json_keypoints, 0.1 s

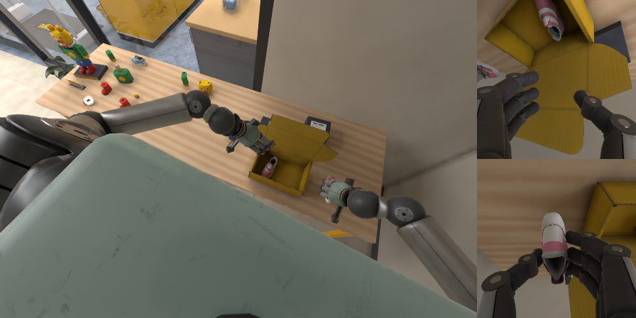R 451 -202 147, 43 7 -90, -16 99 0, 25, tips 0 -23 145, 23 19 146, 0 20 146, -23 18 146. L 474 116 241, 45 -45 -77, 60 79 -11, 44, tips 0 32 145, 23 -30 146, 0 -30 146, -23 -30 146. Base. Camera 107 27 849, 38 20 -91, 47 -88 0
{"right": {"points": [399.0, -210.2, 255.4, 454.1, -224.4, 147.4, 447.0, -179.9, 147.4], "thumb": [0.0, -22.7, 144.8], "index": [23.0, 18.6, 145.7], "middle": [0.0, 20.1, 145.9], "ring": [-23.0, 17.9, 146.1]}, "left": {"points": [419.0, 169.9, 333.6, 492.9, 141.4, 237.9, 454.3, 90.6, 244.7], "thumb": [0.0, 31.9, 145.0], "index": [23.0, -30.4, 146.2], "middle": [0.0, -30.0, 146.2], "ring": [-23.0, -29.8, 146.4]}, "base": [0.0, 0.0, 0.000]}

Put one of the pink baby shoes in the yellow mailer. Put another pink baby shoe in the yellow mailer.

{"right": {"points": [404.3, -162.3, 250.8, 458.2, -169.5, 142.7, 453.5, -139.4, 142.6], "thumb": [0.0, -12.1, 141.7], "index": [23.0, 13.3, 144.1], "middle": [0.0, 10.8, 142.5], "ring": [-23.0, 16.0, 145.7]}, "left": {"points": [428.3, 211.6, 363.4, 499.3, 160.1, 275.5, 449.7, 119.6, 282.8], "thumb": [0.0, 31.8, 145.1], "index": [23.0, -30.2, 146.2], "middle": [0.0, -30.5, 146.1], "ring": [-23.0, -30.1, 146.4]}}
